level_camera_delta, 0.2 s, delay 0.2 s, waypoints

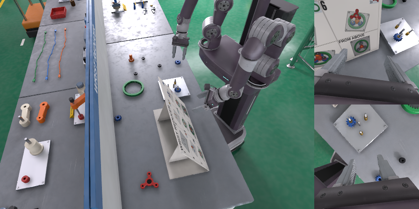R 99 822 1052, -11 95 -30, -94 0 34, 54. L 178 862 704, -66 71 25, 35 -1 94, 94. Base. Camera 974, -3 77 63, 100 4 0

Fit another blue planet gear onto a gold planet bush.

R510550580487529507500 L499500500500502500500 B500500500
